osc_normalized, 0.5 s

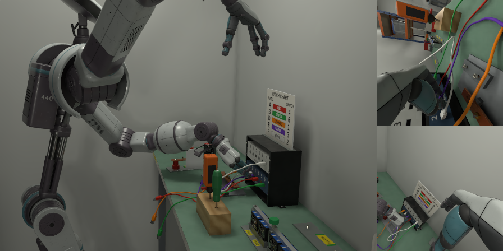R 500 -334 1456, 0 0 -100, 100 0 0, 119, tips 21 -14 152, 30 130 154, 6 130 155. L 668 -184 957, 69 -28 -67, 34 94 -4, 0, tips 22 -46 152, 24 -73 155, 9 -54 83. Base. Camera -346 -1419 1470, 50 85 -19, 86 -51 2

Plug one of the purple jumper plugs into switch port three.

[0.000, 0.000, 0.000, 0.000, 0.000, 0.000, -1.00, 0.000, 0.000, 0.000, 0.000, 0.000, 0.000, 0.000, 0.000, 0.000, 0.105, -0.015, -0.002, 0.007, -0.007, -0.001, 1.00, 0.000, 0.000, 0.000, 0.000, 0.000, 0.000, 0.000, -0.007, -0.013, -0.002, 0.001, 0.000]
